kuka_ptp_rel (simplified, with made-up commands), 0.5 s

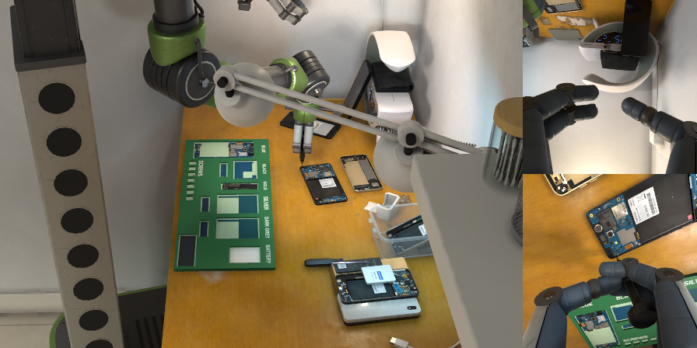R joints -29 -4 78 32 -47 128, 390 2 53, -3 -1 -100, -41 -91 3, 0, tips 0 4 125, 12 -2 128, -12 3 128. L joints -18 -31 128 -46 -57 -61, 438 165 302, 71 -29 -64, 35 94 -4, 24, tips 0 21 130, 12 -20 130, -12 -20 130. Torso joints 792. Base. Camera -116 -1398 1054, 23 78 -58, 96 -28 0

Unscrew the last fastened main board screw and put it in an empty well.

R: PTP_REL {A1 -1.22, A2 -0.31, A3 -0.20, A4 -7.33, A5 3.97, A6 13.07}
L: GRIP(23.9)
